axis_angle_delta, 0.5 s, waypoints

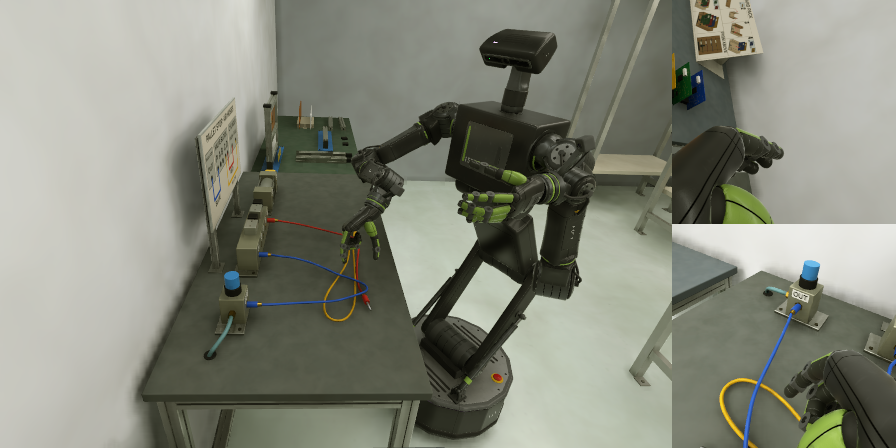R 559 32 956, 14 45 -88, 96 -29 0, 49, tips 15 3 124, 15 91 125, 6 43 74, -10 40 66, -22 39 59. L 499 278 1260, 64 -76 13, -76 -60 25, 96, tips 15 12 123, 21 -106 124, 4 -106 125, -13 -107 122, -28 -104 102. Base. Camera 1083 716 1540, -47 -73 -49, -85 52 4

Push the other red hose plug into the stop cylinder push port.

right position: 0.1 0.5 -6.2; rotation: -0.92 0.38 0.01 0.8; gripper: 5.0; thumb: 0.1 0.0 0.0; index: 0.0 0.0 0.0; middle: 0.0 0.0 -0.1; ring: 0.0 0.0 0.0; little: 0.1 0.0 0.0
left position: 0.0 0.0 0.0
base: 0.0 0.0 0.0
